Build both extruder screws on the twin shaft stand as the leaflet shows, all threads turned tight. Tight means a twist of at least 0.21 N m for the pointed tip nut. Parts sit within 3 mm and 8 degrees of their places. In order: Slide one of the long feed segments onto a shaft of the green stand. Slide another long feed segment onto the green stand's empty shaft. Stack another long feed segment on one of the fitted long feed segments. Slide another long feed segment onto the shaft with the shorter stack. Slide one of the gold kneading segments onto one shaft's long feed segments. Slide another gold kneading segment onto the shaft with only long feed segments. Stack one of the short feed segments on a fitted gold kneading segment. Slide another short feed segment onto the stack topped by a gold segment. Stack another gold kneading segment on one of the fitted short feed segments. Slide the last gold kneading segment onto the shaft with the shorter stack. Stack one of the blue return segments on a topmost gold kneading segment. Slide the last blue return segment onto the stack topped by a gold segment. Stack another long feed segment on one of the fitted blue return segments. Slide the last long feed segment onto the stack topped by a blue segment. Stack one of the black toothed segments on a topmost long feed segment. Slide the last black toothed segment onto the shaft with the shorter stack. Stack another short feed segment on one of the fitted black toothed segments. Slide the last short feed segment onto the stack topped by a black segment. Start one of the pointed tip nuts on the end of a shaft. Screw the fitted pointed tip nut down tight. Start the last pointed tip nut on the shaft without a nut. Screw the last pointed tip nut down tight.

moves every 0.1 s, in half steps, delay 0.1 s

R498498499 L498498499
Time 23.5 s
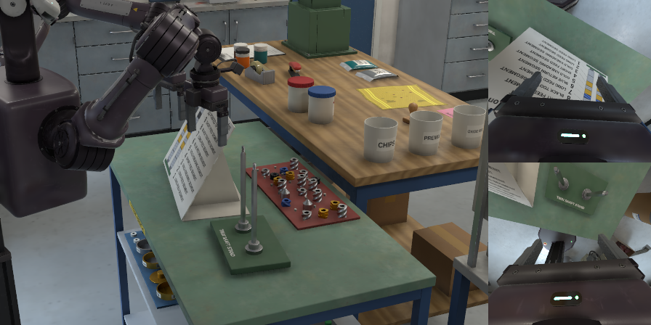C523 R477651639500600500564500423110e464576564 L446668728500600500436500577110e371585722

R498496499 L498494499
R497486498e501486506 L497486500e504488501
R496472499e502470504 L496472499e504474501
R497460500e501460506 L497460498e504462501
R498450499e498456506 L497450498e505458496
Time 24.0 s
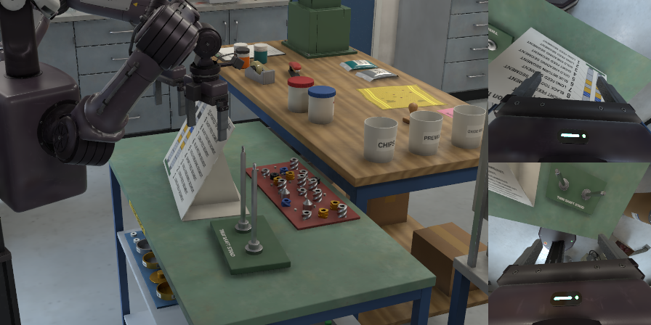C523 R477647639500600500564500423110e464573564 L446663728500600500436500577110e371582722

R498446499e498456506 L498448499e505458496
R497454498e501458506 L498454499e506460499
R498456499e501458506 L498456499e506460499
R497458500e501458506 L497458500e506460499
R497458500e501458506 L497460500e506460499
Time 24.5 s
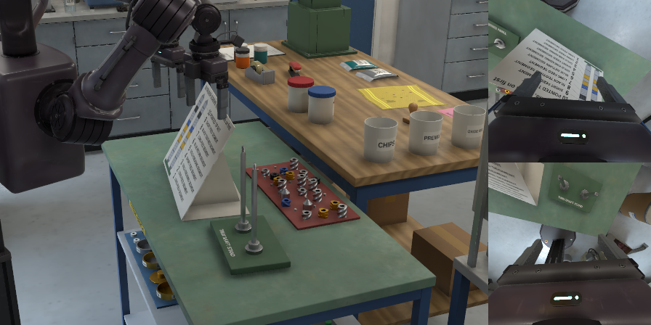C523 R477633639500600500564500423110e463561564 L446650727500600500436500577110e371570722

R497460498e501460506 L497460498e506462499
R497460498e502460504 L497460498e506464499
R497460498e504460505 L497460498e506462499
R497460500e503458507 L498460499e506462499
R497460500e503460507 L497460500e506462499
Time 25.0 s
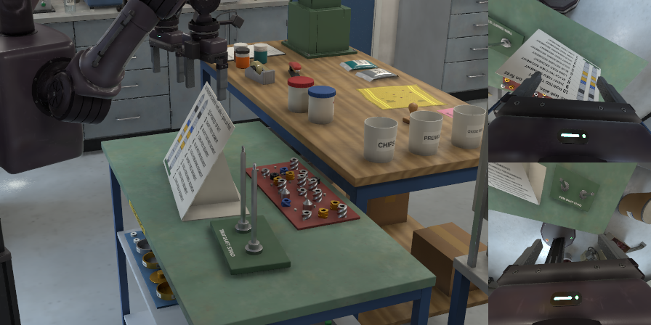C523 R477622639500600500564500423110e463550564 L446639727500600500436500577110e371559722

R498464499e504462505 L497464500e506464502
R498472499e507464505 L497472498e507468505
R497486498e507480505 L497486498e506482502
hold
hold
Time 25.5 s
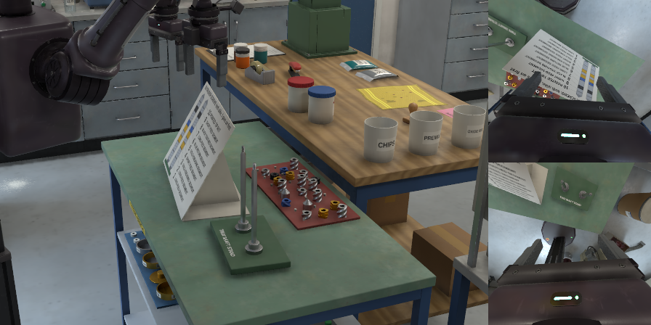C523 R477616639500600500564500423110e464541564 L446633728500600500436500577110e371550722

hold
hold
hold
B500501497
B500503491
R497498500 B499505484
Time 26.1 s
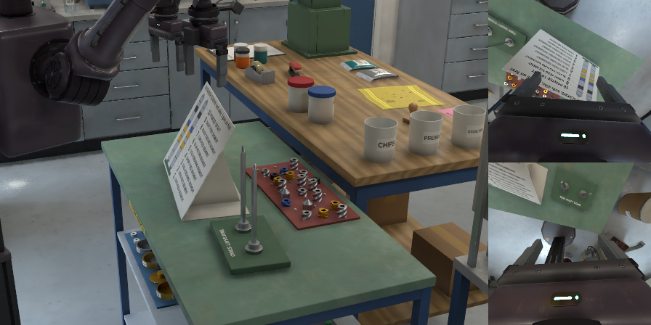C523 R477616639500600500563500423110e464541564 L446632727500600500437500577110e371550722

B499507476
B499509468
B500512460
B499514454
B499515447
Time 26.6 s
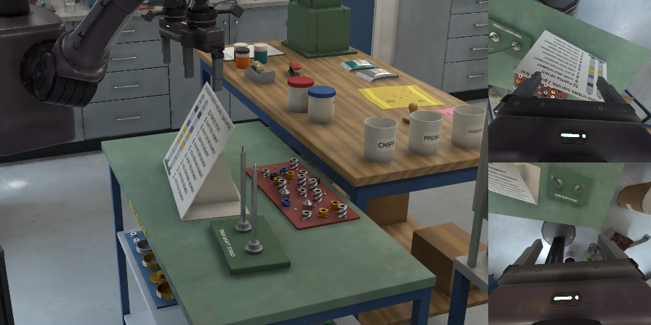C523 R476616631500600500555500417110e455541558 L454632722500600500445500583110e379550725

B499517441
B499519436
B499520432
B499521427
B499522424
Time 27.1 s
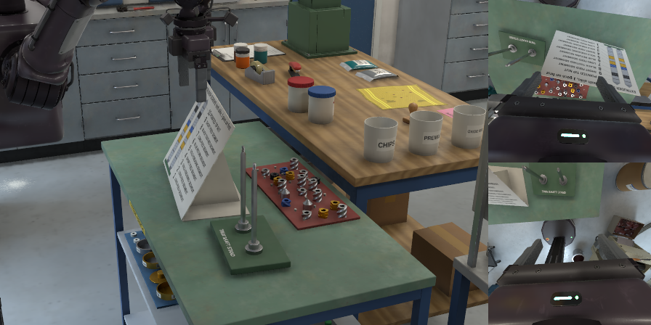C523 R470616613500600500534500406110e433541547 L470632707500600500466500594110e398550727

B499523421
B500524419
B499524418
B499524418
B499524419
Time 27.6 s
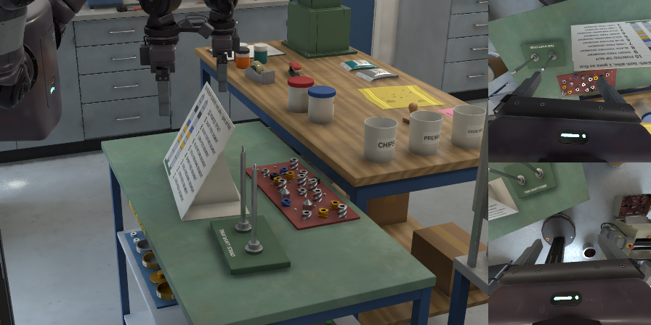C523 R458616593500600500505500400110e402541541 L486632682500600500495500600110e422550723

B499524420
B499523422
B499522424
B499521428
B499520432
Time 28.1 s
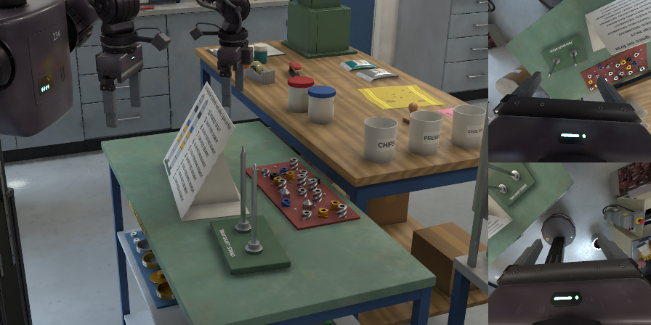C523 R439616578500600500474500403110e370541545 L493632654500600500526500597110e445550712

B500519437
B500517441
B499515448
B499513455
B499511462
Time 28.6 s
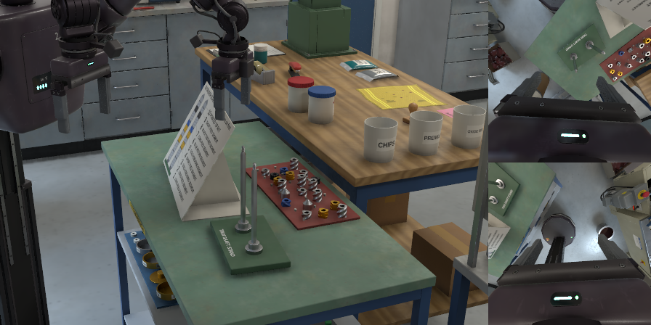C523 R422616570500600500452500412110e348541554 L492633632500600500548500588110e459550699

B499509469
B499507476
B500505484
B500502492
hold
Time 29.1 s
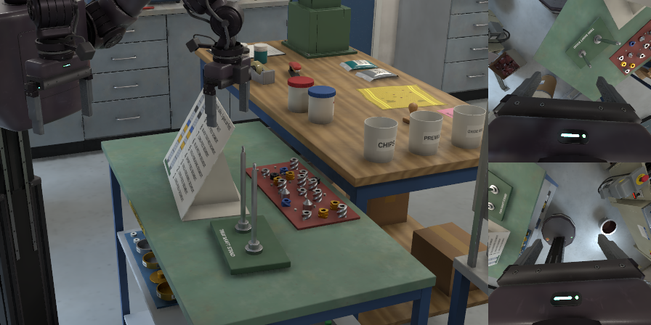C523 R414616568500600500443500418110e338541560 L490632622500600500557500582110e465550692

hold
hold
hold
hold
L515506520500514500460
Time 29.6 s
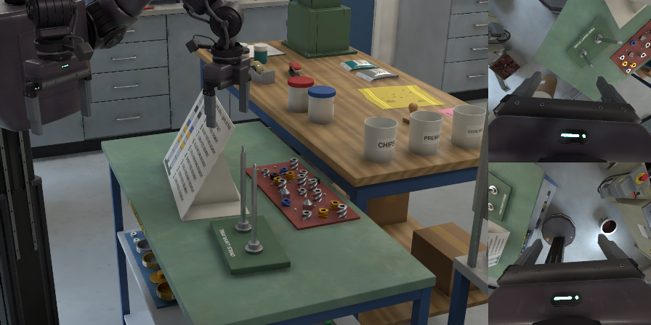C523 R413616568500600500443500418110e337541560 L490632621500600500557500582110e465550692

L533512540502530501460
L548520561502546501460
L557526575502558501500
L560530584503562500500
L559532586503562500460e517522539
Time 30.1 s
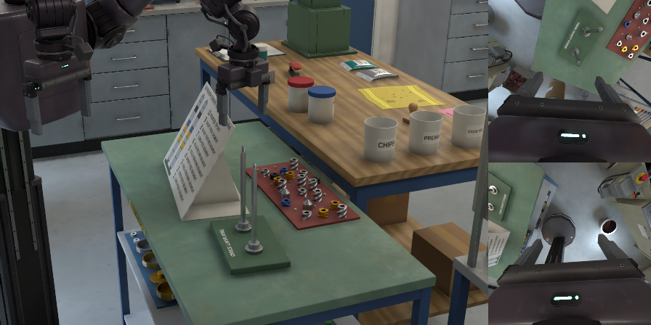C523 R413616568500600500443500418110e337541560 L500637633499600502581500559096e466551698

L554534587503564500460e523532541
L553538589503564500464e522536542
L550538589503564500500e519536543
L545540588504564501500e516536540
L541542590504566498500e513538544
